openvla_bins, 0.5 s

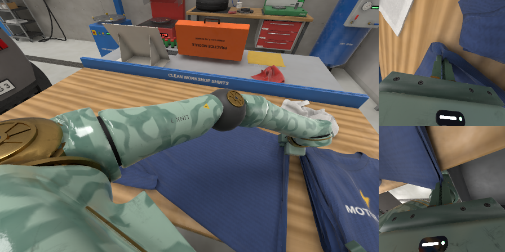R 223 347 348, -43 48 76, 75 66 1, 3. L 384 71 617, 19 25 95, -14 96 -23, 4. Base. Head 43 46. Camera 1336, 0 -70 -72

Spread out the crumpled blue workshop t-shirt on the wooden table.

128 128 128 128 128 128 0 129 126 130 128 126 128 55 128 128 128 128 128
